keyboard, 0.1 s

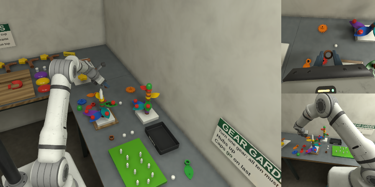R -194 866 1167, 47 81 36, 62 -1 -79, 30. Base. Camera 1037, 3 62 78, 100 -4 0

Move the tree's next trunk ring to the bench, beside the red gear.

> d1 f22 w16 q1 x29
